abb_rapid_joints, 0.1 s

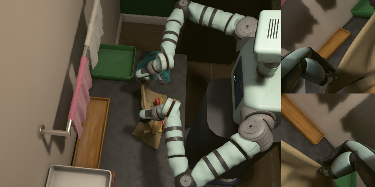R joints 77 45 -75 112 75 -97 118, 484 -70 167, -1 2 -100, 100 -2 -1, 0, tips 12 28 104, 18 40 105, 3 41 104. L joints 58 50 -58 123 72 -107 112, 448 117 158, 0 -2 -100, -100 1 0, 0, tips 12 -26 105, 17 -39 104, 3 -37 105. Torso joints 332. Base. Camera 439 671 1471, 3 -46 -89, -100 -9 2
T_ROB_R: MoveAbsJ [76.9,44.8,-74.8,111.6,75.0,-97.4,117.8], vmax, fine, tool0;
T_ROB_R: g_MoveTo 0.0;
T_ROB_R: Set_thumb [12.4,28.0,104.4];
T_ROB_R: Set_index [17.9,40.1,104.8];
T_ROB_R: Set_middle [3.3,40.6,104.3];
T_ROB_L: MoveAbsJ [58.3,49.6,-58.5,123.1,71.9,-107.4,112.2], vmax, fine, tool0;
T_ROB_L: g_MoveTo 0.0;
T_ROB_L: Set_thumb [12.5,-26.3,104.9];
T_ROB_L: Set_index [16.8,-39.2,104.4];
T_ROB_L: Set_middle [2.7,-37.2,104.6];
Set_torso [332.2];
Set_base [0.0,0.0,0.0];

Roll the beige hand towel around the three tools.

T_ROB_R: MoveAbsJ [75.3,43.7,-75.1,108.8,72.2,-95.0,115.7], vmax, fine, tool0;
T_ROB_R: Set_thumb [14.5,46.2,97.8];
T_ROB_R: Set_index [15.9,28.4,99.2];
T_ROB_R: Set_middle [3.8,37.6,102.6];
T_ROB_L: MoveAbsJ [56.8,48.6,-59.1,120.8,68.9,-105.2,110.5], vmax, fine, tool0;
T_ROB_L: g_MoveTo 0.1;
T_ROB_L: Set_thumb [14.1,-45.6,98.8];
T_ROB_L: Set_index [16.2,-27.7,98.9];
T_ROB_L: Set_middle [4.1,-33.8,102.8];
